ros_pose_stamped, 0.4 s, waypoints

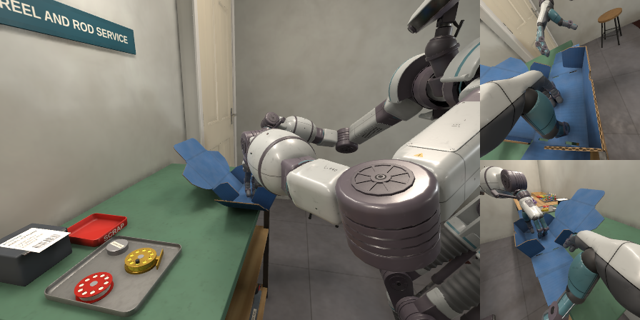R 652 -253 888, -36 39 -85, 70 72 3, 119, tips 22 -30 142, 30 146 143, 6 146 144. L 663 34 843, 0 0 -100, -40 92 0, 50, tips 21 -21 153, 30 -91 154, 6 -92 154. Base. Camera 518 856 1211, 23 -94 -27, -97 -23 -1
right_pose: {position: {x: 0.6519, y: -0.2528, z: 0.8875}, orientation: {x: -0.359, y: -0.892, z: -0.116, w: 0.250}}
right_gripper: {position: 0.1190}
right_thumb: {thumb_x: 0.0216, thumb_y: -0.0298, thumb_z: 0.1419}
right_index: {index_x: 0.0302, index_y: 0.1460, index_z: 0.1434}
right_middle: {middle_x: 0.0056, middle_y: 0.1464, middle_z: 0.1442}
left_pose: {position: {x: 0.6626, y: 0.0335, z: 0.8426}, orientation: {x: 0.202, y: -0.979, z: -0.001, w: 0.000}}
left_gripper: {position: 0.0501}
left_thumb: {thumb_x: 0.0213, thumb_y: -0.0210, thumb_z: 0.1530}
left_index: {index_x: 0.0299, index_y: -0.0914, index_z: 0.1539}
left_middle: {middle_x: 0.0058, middle_y: -0.0916, middle_z: 0.1541}
base: {forward: 0.0000, left: 0.0000, turn_left: 0.000}

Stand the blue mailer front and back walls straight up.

right_pose: {position: {x: 0.6947, y: -0.2310, z: 0.8696}, orientation: {x: -0.396, y: -0.836, z: -0.189, w: 0.330}}
right_thumb: {thumb_x: 0.0214, thumb_y: -0.0300, thumb_z: 0.1417}
right_index: {index_x: 0.0301, index_y: 0.1457, index_z: 0.1432}
right_middle: {middle_x: 0.0057, middle_y: 0.1460, middle_z: 0.1441}
left_pose: {position: {x: 0.6622, y: 0.0352, z: 0.8201}, orientation: {x: 0.201, y: -0.980, z: 0.000, w: 0.000}}
left_gripper: {position: 0.0464}
left_thumb: {thumb_x: 0.0220, thumb_y: -0.0250, thumb_z: 0.1531}
left_index: {index_x: 0.0303, index_y: -0.0911, index_z: 0.1543}
left_middle: {middle_x: 0.0057, middle_y: -0.0924, middle_z: 0.1543}
